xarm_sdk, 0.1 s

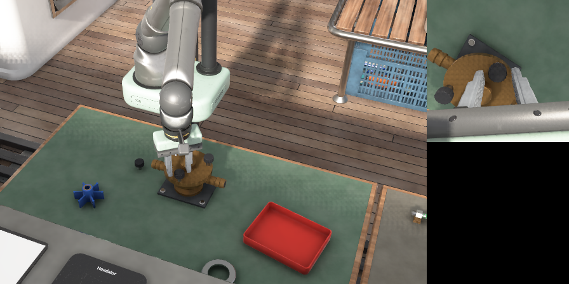R 523 306 122, 0 0 -100, 63 -77 0, 38. Camera 1408 740 1081, -70 -27 -66, -37 93 1
arm.set_servo_cartesian([522.8, 305.9, 122.5, 179.9, 0.4, 39.4])
arm.set_gripper_position(293)

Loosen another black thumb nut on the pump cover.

arm.set_servo_cartesian([523.3, 306.6, 111.8, 180.1, 0.1, 25.7])
